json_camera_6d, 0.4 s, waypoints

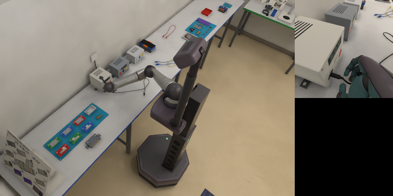R -350 -68 2000, -53 39 75, 58 -49 66, 9, tips 17 29 106, 18 64 107, 6 43 74, -10 40 66, -21 39 59. Base. Camera 1612, 8 -61 -79
{"arm": {"position": [-0.350, -0.068, 2.000], "rotation": [-0.623, -0.782, -0.032, 0.577, -0.487, 0.656], "gripper": 0.009, "thumb": [0.017, 0.029, 0.106], "index": [0.018, 0.064, 0.107], "middle": [0.006, 0.043, 0.074], "ring": [-0.010, 0.040, 0.066], "little": [-0.021, 0.039, 0.059]}, "base": [0.000, 0.000, 0.000]}

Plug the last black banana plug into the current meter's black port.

{"arm": {"position": [-0.250, -0.064, 1.898], "rotation": [-0.853, -0.460, -0.247, 0.235, -0.761, 0.605], "gripper": 0.010, "thumb": [0.017, 0.029, 0.106], "index": [0.018, 0.064, 0.107], "middle": [0.006, 0.044, 0.074], "ring": [-0.010, 0.040, 0.066], "little": [-0.021, 0.039, 0.059]}, "base": [0.000, 0.000, 0.000]}
